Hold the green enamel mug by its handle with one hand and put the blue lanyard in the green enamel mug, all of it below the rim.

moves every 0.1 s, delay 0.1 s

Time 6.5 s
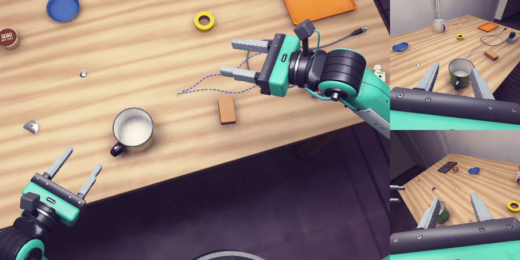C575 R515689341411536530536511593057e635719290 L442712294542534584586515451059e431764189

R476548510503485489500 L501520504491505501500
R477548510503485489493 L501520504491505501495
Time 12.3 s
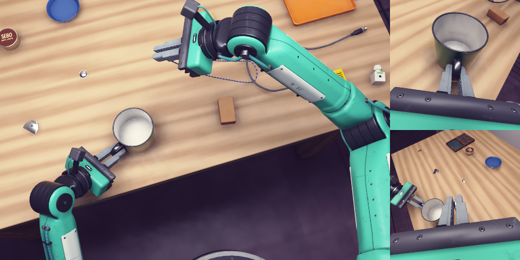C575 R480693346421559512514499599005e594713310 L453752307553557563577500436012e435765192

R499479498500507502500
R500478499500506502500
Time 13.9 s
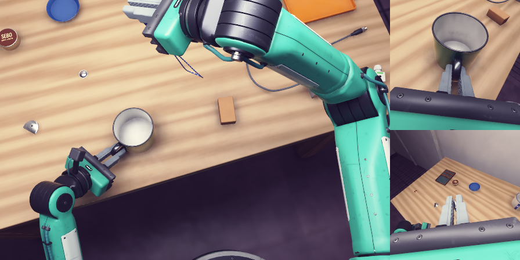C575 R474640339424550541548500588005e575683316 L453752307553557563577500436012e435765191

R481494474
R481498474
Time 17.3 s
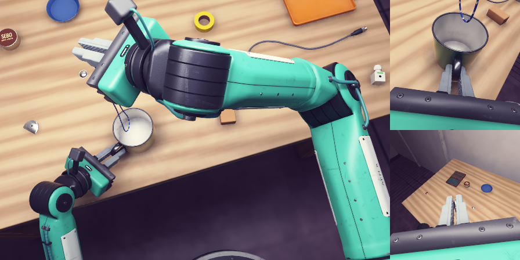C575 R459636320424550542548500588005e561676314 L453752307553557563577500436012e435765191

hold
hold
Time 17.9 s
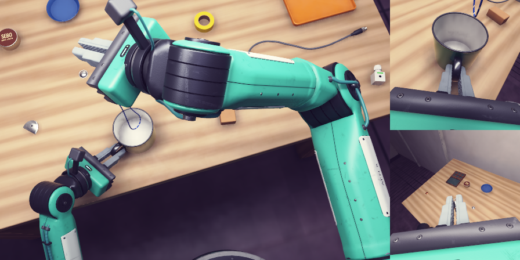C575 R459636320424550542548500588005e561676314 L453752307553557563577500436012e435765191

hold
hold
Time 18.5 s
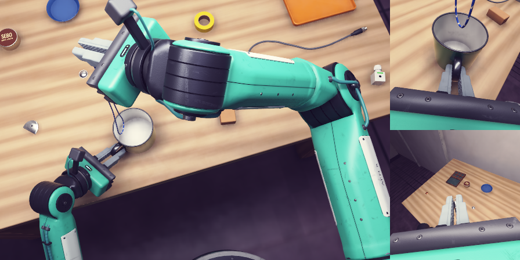C575 R459636320424550542548500588005e561676314 L453752307553557563577500436012e435765191

hold
hold
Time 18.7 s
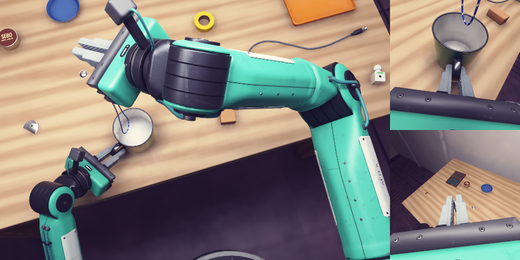C575 R459636320424550542548500588005e561676314 L453752307553557563577500436012e435765191

hold
hold
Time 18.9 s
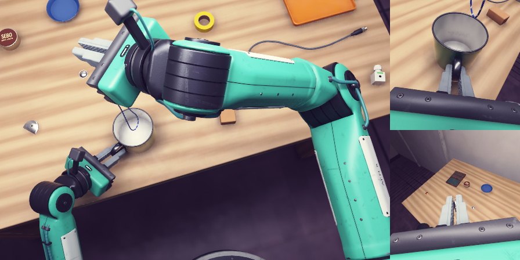C575 R459636320424550542548500588005e561676314 L453752307553557563577500436012e435765191

hold
hold
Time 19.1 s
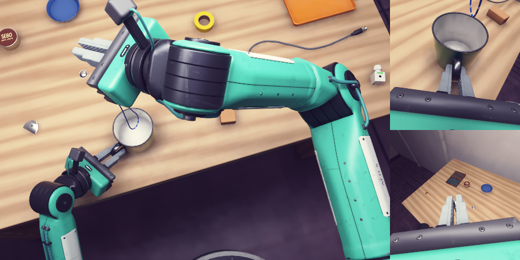C575 R459636320424550542548500588005e561676314 L453752307553557563577500436012e435765191

hold
hold
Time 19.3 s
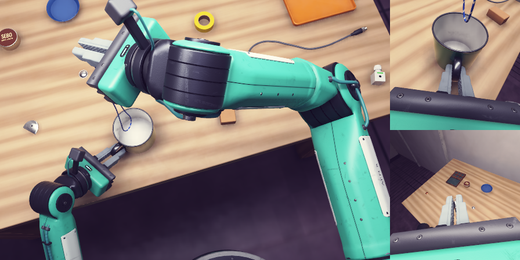C575 R459636320424550542548500588005e561676314 L453752307553557563577500436012e435765191

hold
hold
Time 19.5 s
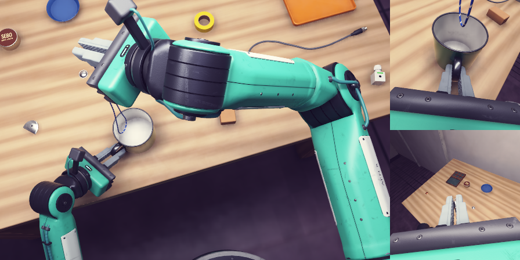C575 R459636320424550542548500588005e561676314 L453752307553557563577500436012e435765191

hold
hold
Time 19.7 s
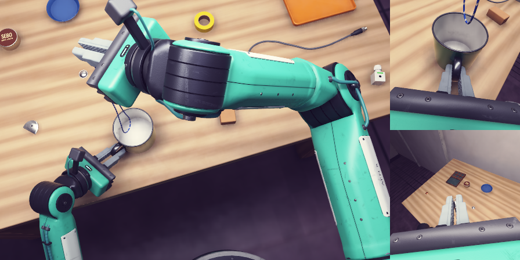C575 R459636320424550542548500588005e561676314 L453752307553557563577500436012e435765191

hold
hold
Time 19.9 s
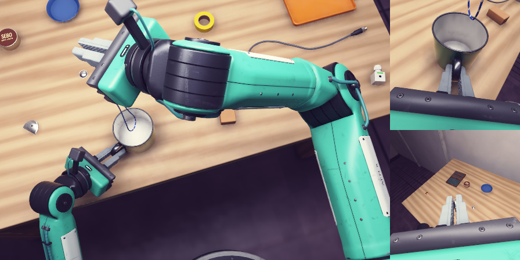C575 R459636320424550542548500588005e561676314 L453752307553557563577500436012e435765191

hold
hold
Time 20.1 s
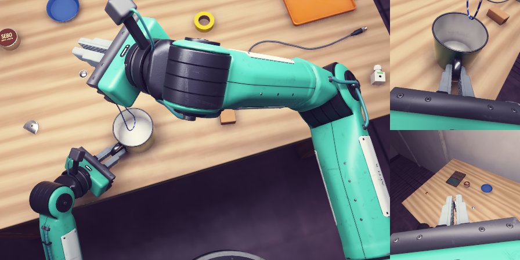C575 R459636320424550542548500588005e561676314 L453752307553557563577500436012e435765191

hold
hold
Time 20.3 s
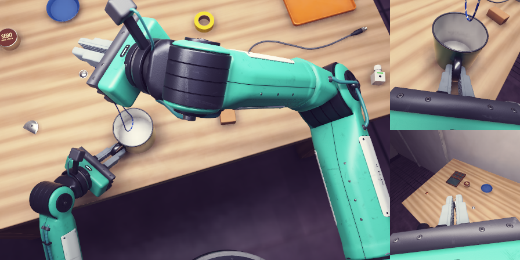C575 R459636320424550542548500588005e561676314 L453752307553557563577500436012e435765191

hold
R501506499500500499500
R501515499
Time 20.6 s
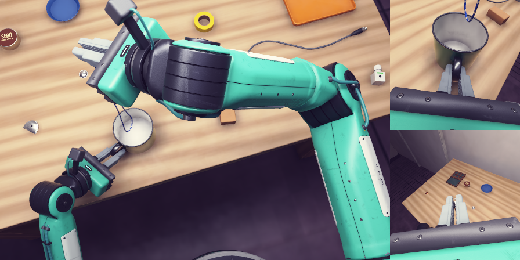C575 R459636320424550542548500588005e561676314 L453752307553557563577500436012e435765191

R500527499499500498500
R500535499498500497500
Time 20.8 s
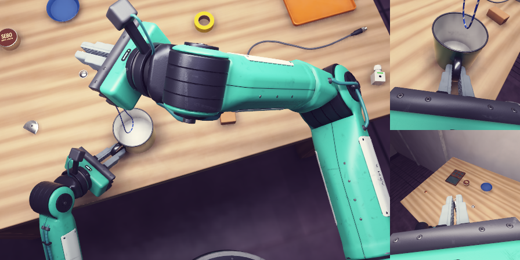C575 R459641320425551542548499587005e561678315 L453752307553557563577500436012e435765191

R500542499498500497500e507529500
R501545499498500497500e507531499
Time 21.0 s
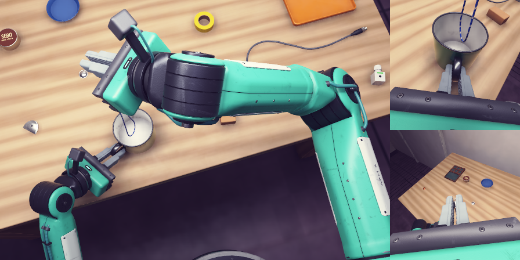C575 R458649320426553541548500587005e563682315 L453752307553557563577500436012e435765191

R501547499498500497500
R500546499498500496500
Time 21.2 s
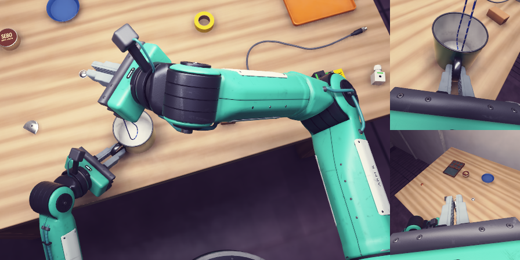C575 R459659320427555540548500587005e564689315 L453752307553557563577500436012e435765192

R500546499498500496500
R500547499498500497500
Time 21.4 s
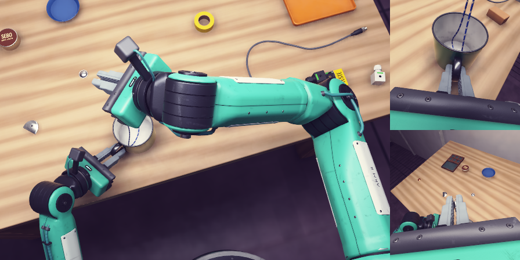C575 R458669320429558540548500588005e566694314 L453752307553557563577500436012e435765192

R501547499498500497500
R500546499498500497500
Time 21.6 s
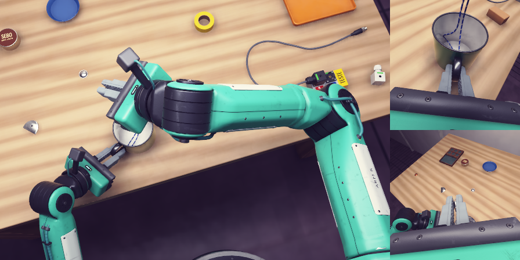C575 R458679321430560539548500587005e569700314 L453752307553557563577500436012e435765192

R500546499498500496500
R500546499498500496500
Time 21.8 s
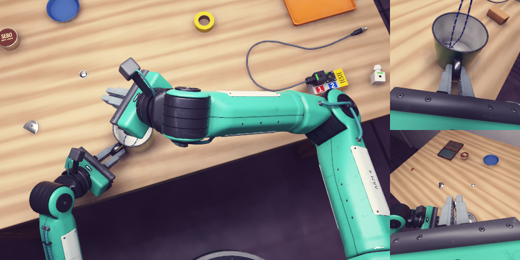C575 R458689320431562538548500588005e571705313 L453752307553557563577500436012e435765192

R500546498498500497500
R500546498499500497500
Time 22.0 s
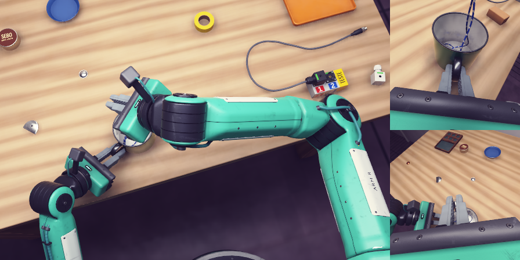C575 R458699321433565537548500588005e573710311 L453752307553557563577500436012e435765192

R500546499499500497500
R500546499498500497500
